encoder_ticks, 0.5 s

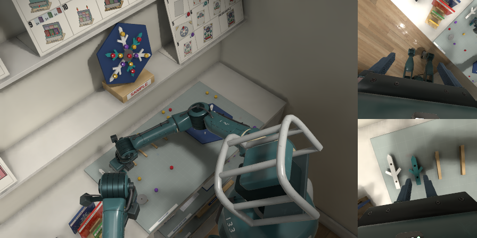R joints 72 34 -85 74 63 -75 72, 591 -235 47, 23 -12 -96, -47 -88 0, 31. L joints 112 32 -77 99 -67 110 -107, 401 115 388, 0 0 -100, 0 -100 0, 110. Torso joints 366. Base. Camera 139 481 1354, 18 -61 -77, -96 -27 -1
2869,2438,1076,2893,2761,1191,2863,31,3320,2412,1168,3173,1289,3300,833,110,366,0,0,2048

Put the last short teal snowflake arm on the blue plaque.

2854,2430,1074,2878,2751,1206,2867,24,3320,2412,1168,3173,1289,3300,833,110,366,0,0,2048
